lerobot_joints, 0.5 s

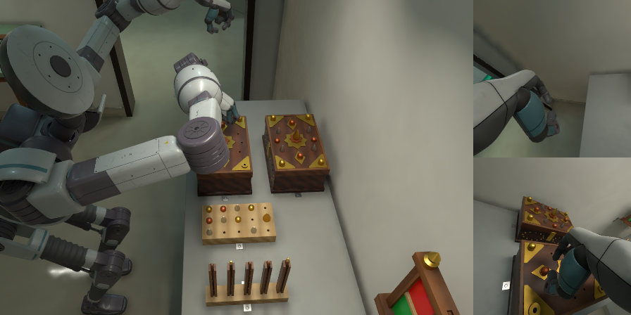R joints 141 -2 -96 101 -105 106 -50, 620 240 170, 1 0 -100, 87 -50 1, 14, tips 24 34 133, 26 83 136, 9 54 93. L joints 151 83 -83 112 70 -103 60, 623 558 375, -1 0 -100, -77 -64 1, 10, tips 24 -37 133, 26 -79 135, 9 -54 93. Torso joints 287. Base. Camera 587 -807 1130, 6 66 -74, 100 -6 2
{"right_j1.pos": 140.6, "right_j2.pos": -2.3, "right_j3.pos": -96.0, "right_j4.pos": 100.9, "right_j5.pos": -104.9, "right_j6.pos": 105.6, "right_j7.pos": -50.1, "right_grip.pos": 12, "right_thumb_x.pos": 23.6, "right_thumb_y.pos": 33.9, "right_thumb_z.pos": 133.2, "right_index_x.pos": 25.6, "right_index_y.pos": 82.8, "right_index_z.pos": 135.7, "right_middle_x.pos": 8.5, "right_middle_y.pos": 54.4, "right_middle_z.pos": 92.7, "left_j1.pos": 151.1, "left_j2.pos": 82.7, "left_j3.pos": -82.8, "left_j4.pos": 111.7, "left_j5.pos": 70.3, "left_j6.pos": -103.5, "left_j7.pos": 59.9, "left_grip.pos": 8, "left_thumb_x.pos": 24.0, "left_thumb_y.pos": -36.6, "left_thumb_z.pos": 133.0, "left_index_x.pos": 26.4, "left_index_y.pos": -79.2, "left_index_z.pos": 135.0, "left_middle_x.pos": 8.8, "left_middle_y.pos": -54.0, "left_middle_z.pos": 93.0, "t1.pos": 287.5, "forward.pos": 0.0, "left.pos": 0.0, "turn_left.pos": 0.0}

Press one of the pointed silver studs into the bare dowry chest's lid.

{"right_j1.pos": 144.5, "right_j2.pos": 10.4, "right_j3.pos": -99.4, "right_j4.pos": 111.6, "right_j5.pos": -102.6, "right_j6.pos": 102.7, "right_j7.pos": -49.0, "right_grip.pos": 9, "right_thumb_x.pos": 23.8, "right_thumb_y.pos": 36.5, "right_thumb_z.pos": 132.0, "right_index_x.pos": 25.9, "right_index_y.pos": 79.6, "right_index_z.pos": 133.8, "right_middle_x.pos": 8.5, "right_middle_y.pos": 54.5, "right_middle_z.pos": 91.7, "left_j1.pos": 150.8, "left_j2.pos": 82.8, "left_j3.pos": -83.0, "left_j4.pos": 111.9, "left_j5.pos": 70.2, "left_j6.pos": -103.2, "left_j7.pos": 60.0, "left_grip.pos": 9, "left_thumb_x.pos": 24.1, "left_thumb_y.pos": -35.8, "left_thumb_z.pos": 133.2, "left_index_x.pos": 26.0, "left_index_y.pos": -79.2, "left_index_z.pos": 135.0, "left_middle_x.pos": 8.8, "left_middle_y.pos": -54.0, "left_middle_z.pos": 93.3, "t1.pos": 290.0, "forward.pos": 0.0, "left.pos": 0.1, "turn_left.pos": 0.0}
